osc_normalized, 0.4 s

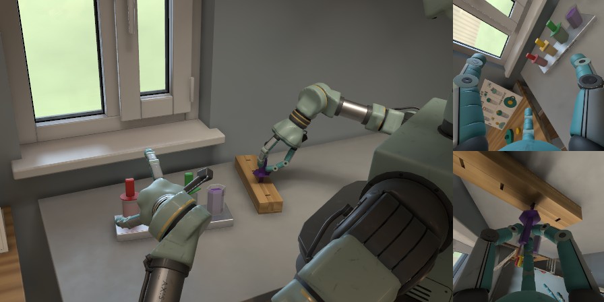R 541 -331 110, 35 42 -84, -77 63 0, 18, tips 0 -18 147, 13 8 147, -15 9 147. L 495 158 257, 77 -52 -37, -64 -64 -43, 142, tips 0 82 147, 71 -41 147, -71 -41 147. Base. Camera -60 692 759, 52 -72 -46, -79 -61 6

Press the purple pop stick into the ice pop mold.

[0.000, -0.002, 0.161, 0.000, 0.000, 0.000, 0.61, 0.000, 0.230, -0.156, -0.232, -0.133, -0.238, 0.260, -0.146, -0.241, 0.000, 0.000, 0.000, 0.000, 0.000, 0.000, -1.00, 0.000, 0.000, 0.000, 0.000, 0.000, 0.000, 0.000, 0.000, 0.000, 0.000, 0.000, 0.000]
